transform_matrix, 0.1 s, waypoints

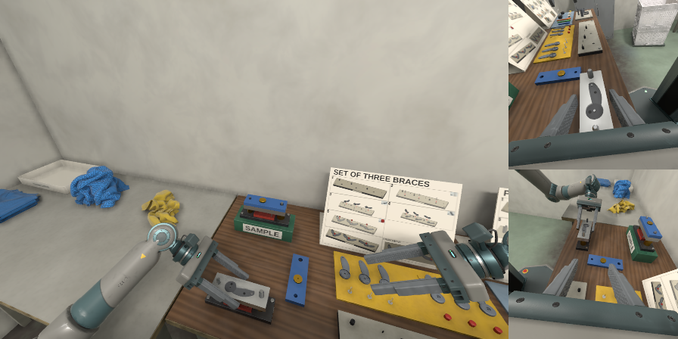R 432 -285 195, 22 79 -57, 96 -27 0, 67. L 468 41 66, -23 -79 -57, -96 29 0, 70. Base. Camera 145 -2 640, 87 0 -49, 0 -100 0
right matrix: 0.161 0.962 0.222 0.432 0.550 -0.274 0.789 -0.285 0.819 -0.005 -0.573 0.195; gripper: 0.067
left matrix: -0.168 -0.958 -0.235 0.468 -0.543 0.288 -0.789 0.041 0.823 -0.005 -0.569 0.066; gripper: 0.070
base: 0.000 0.000 0.000

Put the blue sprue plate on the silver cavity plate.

right matrix: 0.165 0.962 0.219 0.433 0.560 -0.274 0.781 -0.285 0.812 -0.006 -0.584 0.195
left matrix: -0.160 -0.960 -0.232 0.468 -0.550 0.281 -0.787 0.041 0.820 0.002 -0.572 0.076
